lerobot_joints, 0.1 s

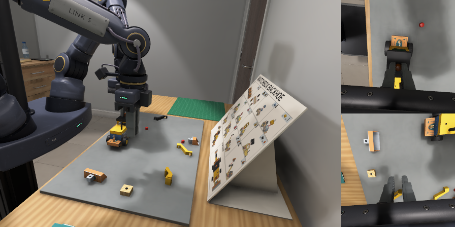R joints 2 34 20 89 -33 68 30, 500 -158 131, 0 0 -100, -1 100 0, 14. L joints -16 35 20 105 -34 58 -34, 401 24 104, 0 -1 -100, 100 0 0, 11. Torso joints 463. Base. Camera 686 -622 369, -17 92 -35, 98 21 7
{"right_j1.pos": 2.1, "right_j2.pos": 34.3, "right_j3.pos": 19.9, "right_j4.pos": 89.4, "right_j5.pos": -33.4, "right_j6.pos": 67.6, "right_j7.pos": 30.5, "right_grip.pos": 13, "left_j1.pos": -15.7, "left_j2.pos": 35.3, "left_j3.pos": 20.4, "left_j4.pos": 104.8, "left_j5.pos": -33.6, "left_j6.pos": 58.0, "left_j7.pos": -34.0, "left_grip.pos": 10, "t1.pos": 463.1, "forward.pos": 0.0, "left.pos": 0.0, "turn_left.pos": 0.0}

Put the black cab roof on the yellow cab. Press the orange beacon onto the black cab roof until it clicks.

{"right_j1.pos": 2.1, "right_j2.pos": 34.3, "right_j3.pos": 19.9, "right_j4.pos": 89.4, "right_j5.pos": -33.4, "right_j6.pos": 67.6, "right_j7.pos": 30.4, "right_grip.pos": 13, "left_j1.pos": -15.7, "left_j2.pos": 35.7, "left_j3.pos": 20.2, "left_j4.pos": 105.1, "left_j5.pos": -33.9, "left_j6.pos": 57.4, "left_j7.pos": -33.8, "left_grip.pos": 0, "t1.pos": 463.1, "forward.pos": 0.0, "left.pos": 0.0, "turn_left.pos": 0.0}
